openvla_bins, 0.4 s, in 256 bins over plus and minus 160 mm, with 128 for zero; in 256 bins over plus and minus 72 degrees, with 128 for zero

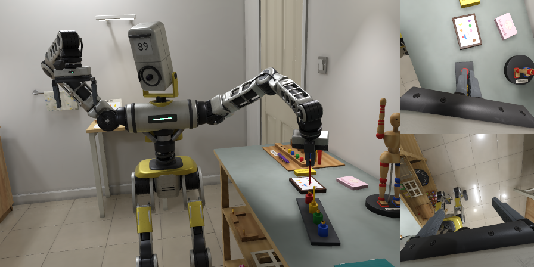R -424 -105 1164, 5 97 24, -99 8 -11, 110. L 378 98 1158, 19 80 57, 93 5 -37, 4. Base. Camera 559, -5 -97 -24

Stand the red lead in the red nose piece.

128 128 128 128 128 128 255 128 133 129 128 128 128 0 128 128 128
